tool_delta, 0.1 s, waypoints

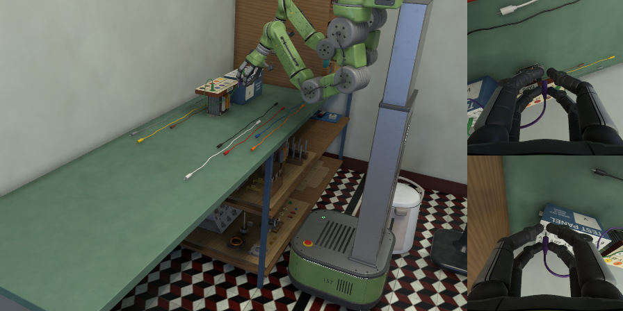R 203 499 2248, -22 95 21, -21 16 -96, 3, tips 18 -9 146, 18 10 146, -18 11 147, -18 -11 147. L 61 547 1850, -47 88 6, -62 -28 -73, 3, tips 18 9 147, 18 -10 147, -18 -11 147, -18 11 147. Base. Camera 742, 1 44 90, 100 -3 0

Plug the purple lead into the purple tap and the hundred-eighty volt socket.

R475492500490499519499t500500500i500500500m500472485r500527486 L409487465520512480501t500500500i500500500m500521490r500484493 B500501500
